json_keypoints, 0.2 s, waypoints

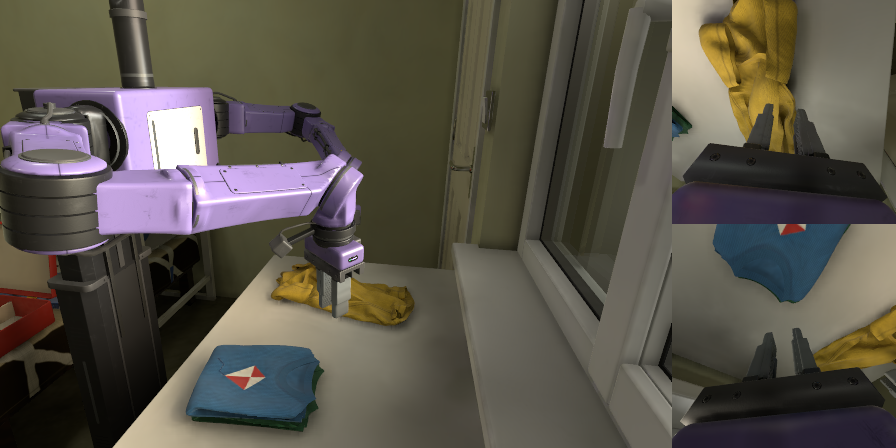R 493 -187 902, -1 9 -100, -76 64 7, 25. L 441 144 847, 0 -20 -98, 50 85 -17, 31. Base. Camera 614 -786 1258, -18 93 -33, 98 20 1
{"right": {"points": [494.2, -198.2, 1021.3, 510.2, -201.4, 900.3, 475.9, -172.5, 903.3]}, "left": {"points": [441.1, 167.6, 964.8, 453.9, 165.4, 842.9, 428.3, 122.3, 851.6]}, "base": [0.0, 0.0, 0.000]}

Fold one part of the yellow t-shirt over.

{"right": {"points": [516.9, -158.8, 1010.1, 536.1, -157.7, 889.5, 497.4, -134.9, 891.9]}, "left": {"points": [474.3, 157.9, 965.6, 491.8, 154.6, 844.2, 457.9, 117.3, 851.0]}, "base": [0.1, 0.0, 0.001]}
